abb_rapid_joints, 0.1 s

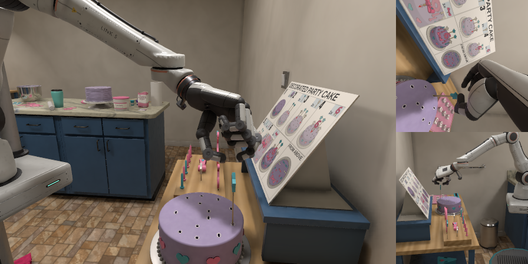R joints -22 19 101 -83 38 40, 746 115 1100, 28 -53 -80, 94 30 13, 8, tips 24 45 155, 25 89 157, 9 62 105, -14 57 93, -31 56 84. Torso joints 571. Camera 827 -351 1306, -32 91 -28, 94 33 2
MoveAbsJ [-21.6,19.5,101.2,-83.3,37.8,39.9], vmax, fine, tool0;
g_MoveTo 8.5;
Set_thumb [24.0,45.5,155.0];
Set_index [25.1,88.6,156.6];
Set_middle [8.8,61.9,105.2];
Set_ring [-13.8,57.3,93.4];
Set_little [-30.6,55.8,84.4];
Set_torso [571.2];

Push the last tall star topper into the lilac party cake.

MoveAbsJ [-25.9,18.9,100.9,-83.0,42.1,38.4], vmax, fine, tool0;
g_MoveTo 7.9;
Set_thumb [24.0,45.6,155.0];
Set_index [25.0,88.1,156.5];
Set_middle [8.4,62.0,104.7];
Set_little [-30.2,55.8,84.1];
